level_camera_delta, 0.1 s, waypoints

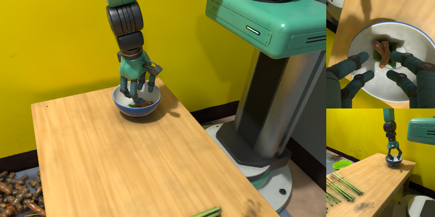R -49 456 665, 12 97 20, -53 24 -81, 33, tips 19 -27 146, 18 23 146, -18 18 146, -18 -19 146. Camera 523, 3 61 79, 100 -5 0

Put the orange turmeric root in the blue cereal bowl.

R498473497498500501499t500500500i500500501m500500501r500500500
